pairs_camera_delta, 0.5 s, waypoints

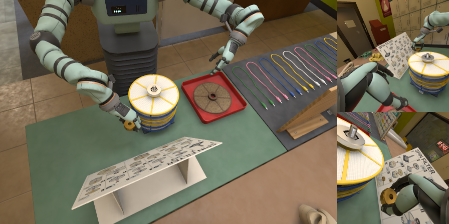R -136 44 679, -9 53 84, 91 39 -15, 36, tips 12 15 104, 18 63 105, 3 63 105. L 168 -178 741, -57 41 71, 7 -84 54, 42, tips 13 -2 104, 13 -77 106, 6 -36 62. Base. Camera 772, 9 -53 -84

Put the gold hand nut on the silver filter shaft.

R: position x=+26 y=-66 z=-33 rotation rx=+1.4 ry=-7.8 rz=-12.2 grip=-15 thumb thumb_x=+1 thumb_y=+19 thumb_z=-4 index index_x=-1 index_y=-12 index_z=-3 middle middle_x=+1 middle_y=-7 middle_z=-2 | L: position x=+0 y=+0 z=+0 grip=+1 middle middle_x=+0 middle_y=-1 middle_z=-1 | base forward=+0 left=+0 turn_left=+0.0
